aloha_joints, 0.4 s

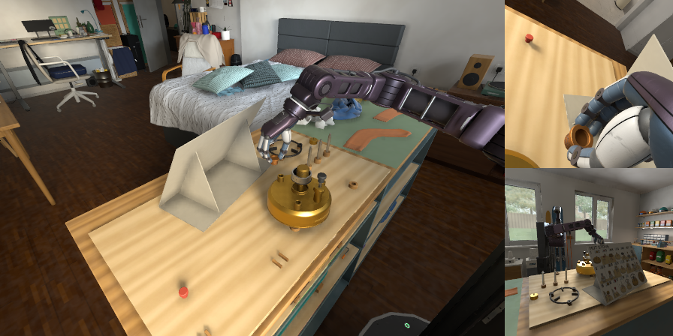R joints 113 82 -101 98 85 -65 17, 491 -408 230, 1 0 -100, 100 1 1, 18, tips 13 24 104, 20 54 105, 5 54 105, -9 35 47, -18 35 43. Torso joints 680. Base. Camera 692 93 573, -22 -79 -58, -96 28 -1
[1.968, 1.423, -1.755, 1.703, 1.477, -1.142, 0.296, 0.22, 0.013, 0.024, 0.104, 0.020, 0.054, 0.105, 0.005, 0.054, 0.105, -0.009, 0.035, 0.047, -0.018, 0.035, 0.043, 0.680, 0.000, 0.000, 0.000]

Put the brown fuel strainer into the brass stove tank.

[1.961, 1.758, -1.765, 1.876, 1.483, -1.130, 0.124, 0.03, 0.014, 0.037, 0.100, 0.019, 0.046, 0.102, 0.005, 0.048, 0.102, -0.008, 0.035, 0.047, -0.018, 0.035, 0.042, 0.681, 0.000, 0.000, 0.000]
